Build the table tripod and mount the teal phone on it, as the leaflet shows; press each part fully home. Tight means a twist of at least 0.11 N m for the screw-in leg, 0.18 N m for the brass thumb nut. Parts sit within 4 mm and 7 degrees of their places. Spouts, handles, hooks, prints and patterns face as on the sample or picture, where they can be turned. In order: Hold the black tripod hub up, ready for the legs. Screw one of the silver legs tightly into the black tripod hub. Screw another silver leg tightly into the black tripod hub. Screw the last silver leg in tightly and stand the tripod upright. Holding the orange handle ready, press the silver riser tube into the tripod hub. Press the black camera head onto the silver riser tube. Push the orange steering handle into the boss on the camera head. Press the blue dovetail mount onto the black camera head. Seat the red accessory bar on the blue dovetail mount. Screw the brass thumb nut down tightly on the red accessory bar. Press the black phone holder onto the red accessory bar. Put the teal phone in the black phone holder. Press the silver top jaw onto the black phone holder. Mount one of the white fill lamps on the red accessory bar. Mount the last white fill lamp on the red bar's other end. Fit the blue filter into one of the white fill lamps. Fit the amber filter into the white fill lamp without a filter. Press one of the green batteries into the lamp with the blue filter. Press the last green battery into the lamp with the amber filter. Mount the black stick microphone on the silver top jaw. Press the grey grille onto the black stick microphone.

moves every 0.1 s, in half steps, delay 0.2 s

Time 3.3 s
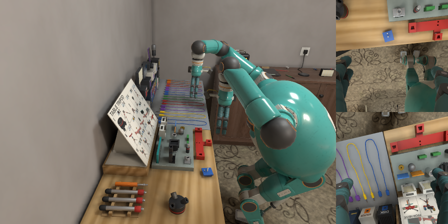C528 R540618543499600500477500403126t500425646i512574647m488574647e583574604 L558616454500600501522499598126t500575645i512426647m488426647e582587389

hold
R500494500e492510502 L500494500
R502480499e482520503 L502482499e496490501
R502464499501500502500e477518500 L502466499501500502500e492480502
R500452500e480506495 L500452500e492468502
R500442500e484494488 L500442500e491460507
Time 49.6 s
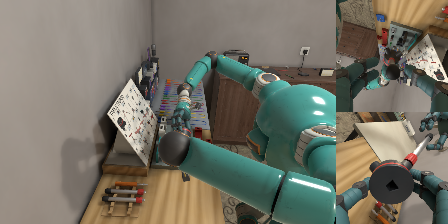C528 R517621438493539408449420470056t500462645i512535646m488535646e561578552 L514604393511556582402522499042t500530645i512471646m488471646e570568306

L500500494523496502500
L501500496513498501500
hold
hold
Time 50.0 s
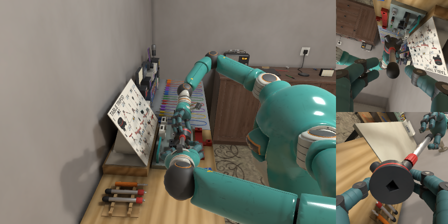C528 R517621438493539408449420470056t500462645i512535646m488535646e561578552 L514604391506536593402521499042t500530645i512471646m488471646e576571302

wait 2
L497502503502500499500
L495502504t500496500i500504500m500504500
L496502501502502499500t500495500i500505500
Lt500495500m500504500
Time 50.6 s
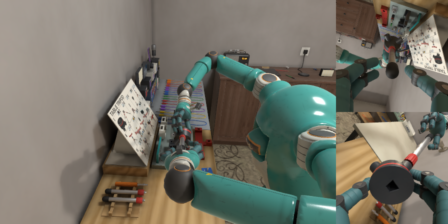C528 R517621438493539408449420470056t500462645i512535646m488535646e561578552 L513604391506534594402522499042t500530645i512471646m488471646e576572302

Lt500495500i500505500m500504500
Lt500495500i500505500m500504500
Lt500495500m500504500
Lt500495500i500505500m500504500
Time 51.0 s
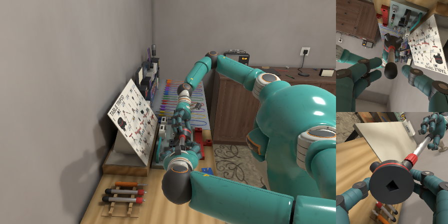C528 R517621438493539408449420470056t500462645i512535646m488535646e561578552 L513604391507534594402522500031t500524645i512476646m488476646e575572303

Lt500495500i500505500m500504500
Lt500495500m500504500
Lt500495500i500505500m500504500
Lt500495500i500505500m500504500
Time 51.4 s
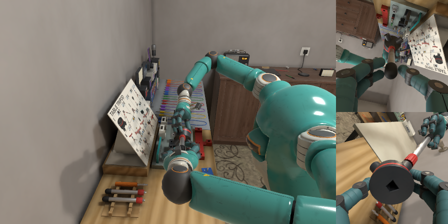C528 R517621438493539408449420470056t500462645i512535646m488535646e561578552 L513604391507534594402522500020t500518645i512482646m488480646e575572303

Lt500495500i500505500m500504500
Lt500501500i500500499m500504500
Lt500493497i500505498m500505498
Lt500479489i500516493m500515494
Lt500469481i500524489m500522489
Lt500475487i500519492m500518492
